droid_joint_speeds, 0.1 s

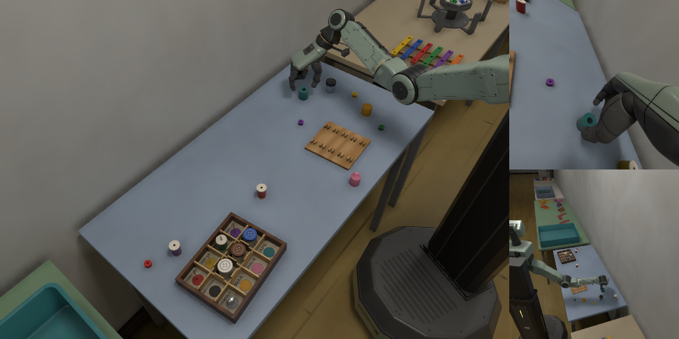R joints 84 46 58 35 -89 -66, 269 -666 66, 0 1 -100, 97 -25 0, 37, tips 20 17 149, 20 95 150, 7 52 90, -13 48 80. Torso joints 615. Base. Camera 916 355 1025, -25 -59 -77, -90 43 -4

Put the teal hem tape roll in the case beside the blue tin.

[0.02, 0.02, -0.03, 0.00, 0.00, -0.02, 0.68, 0.000, 0.000, 0.000, 0.000, 0.000, 0.000, 0.000, 0.000, 0.000, 0.000, 0.000, 0.000, 0.000, 0.000, 0.000, 0.00]
